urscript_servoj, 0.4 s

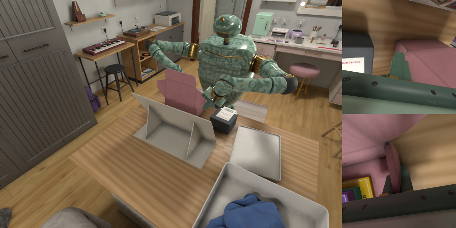R joints 126 52 -124 136 -144 79 -111, 477 -210 21, 43 0 -90, 1 -100 0, 9. L joints 114 36 -93 94 143 -86 78, 537 79 129, -10 -46 -88, -1 -89 46, 0. Torso joints 195. Base. Camera 1296 396 727, -63 -46 -62, -57 82 -2
servoj([2.1929, 0.9006, -2.1669, 2.3744, -2.5161, 1.3824, -1.9369]) # right
rq_move(234) # right
servoj([1.9966, 0.6293, -1.6185, 1.6345, 2.4979, -1.5056, 1.3562]) # left
rq_move(255) # left
set_torso([0.195])
set_base([0.000, 0.000, 0.0000])

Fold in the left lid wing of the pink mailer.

servoj([2.1720, 0.8989, -2.1787, 2.3788, -2.5652, 1.3766, -1.9071]) # right
rq_move(237) # right
servoj([2.0092, 0.6227, -1.6208, 1.7564, 2.3591, -1.3702, 1.4722]) # left
set_base([0.000, 0.000, 0.0002])
